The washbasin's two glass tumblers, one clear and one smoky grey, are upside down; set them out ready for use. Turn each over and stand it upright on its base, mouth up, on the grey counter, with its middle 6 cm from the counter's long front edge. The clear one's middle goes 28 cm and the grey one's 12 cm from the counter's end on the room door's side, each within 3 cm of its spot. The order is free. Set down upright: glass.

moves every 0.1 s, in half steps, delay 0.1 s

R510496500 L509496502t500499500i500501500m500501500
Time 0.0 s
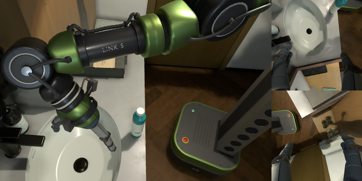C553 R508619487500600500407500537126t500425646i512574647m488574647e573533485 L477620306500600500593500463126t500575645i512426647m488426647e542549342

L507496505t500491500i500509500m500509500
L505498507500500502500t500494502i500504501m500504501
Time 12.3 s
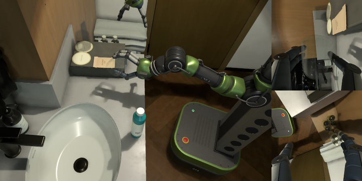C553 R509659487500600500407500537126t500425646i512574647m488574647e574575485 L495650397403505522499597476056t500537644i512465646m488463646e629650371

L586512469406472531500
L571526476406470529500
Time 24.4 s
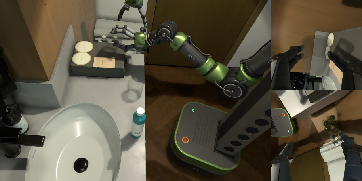C553 R509659487500600500407500537126t500425646i512574647m488574647e574574485 L491649436402508518507600498058t500536644i512461647m488460646e615649379

L602506471407502535500
L591516476407500537500
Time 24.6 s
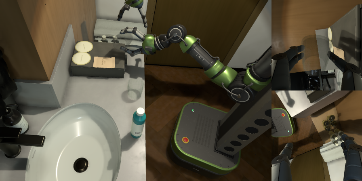C553 R509659487500600500407500537126t500425646i512574647m488574647e574574485 L501649433402503519497595470058t500536644i512461647m488460646e622650374

L578528480405498537500
L556548487407494535500
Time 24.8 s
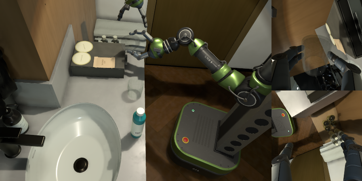C553 R509659487500600500407500537126t500425646i512574647m488574647e574575485 L509650430402497519487582444058t500536644i512461647m488459646e627650369

L537564493409492534500
L520576498415490533500
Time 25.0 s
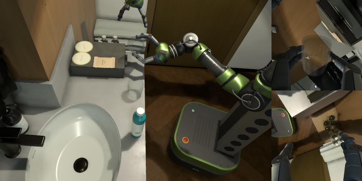C553 R509659487500600500407500537126t500425646i512574647m488574647e574575485 L515653428402492519480561423058t500536644i512460647m488459646e630650366

L510582500423490532500
L502582502438490527500
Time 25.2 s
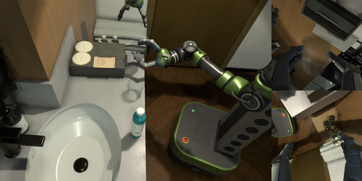C553 R509659487500600500407500537126t500425646i512574647m488574647e574575485 L517660428403488519478536409058t500536644i512460647m488459646e629650367

L498578500455492519500
L492564502472496512500
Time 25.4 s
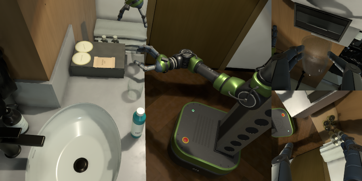C553 R509659487500600500407500537126t500425646i512574647m488574647e574575485 L517668428403483519478514403058t500536644i512460647m488459646e627650370

L488550500485498505500
L488530500
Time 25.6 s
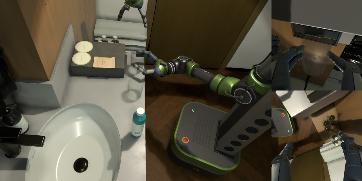C553 R509659487500600500407500537126t500425646i512574647m488574647e574575485 L516674428404481519480503402058t500536644i512460647m488459646e624650373

L490516500
hold
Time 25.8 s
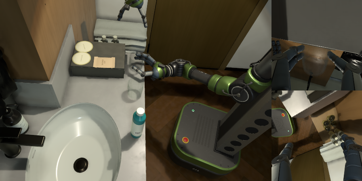C553 R509659487500600500407500537126t500425646i512574647m488574647e574574485 L515677428404480520480500402058t500536644i512460647m488459646e622650375

hold
hold
